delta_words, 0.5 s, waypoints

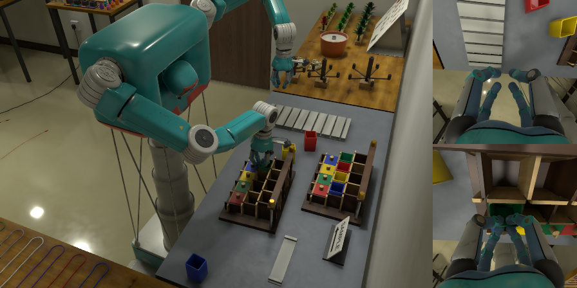R 109 962 1087, -5 100 -1, -90 -5 -44, 11, tips 0 -12 121, 12 0 122, 0 12 122, -11 0 123. L 216 818 1389, -1 100 0, 43 0 -91, 23, tips 0 18 123, 18 0 123, 0 -18 123, -18 0 123. Base. Camera 1045, -3 62 78, 100 5 0

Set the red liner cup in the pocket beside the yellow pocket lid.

R up 22 near 2 close 1t500500500i500500500m500500500r500500500 L right 23 down 30 near 32 ccw 4 close 23t500485493i480500490m500521490r521500490 B500500500
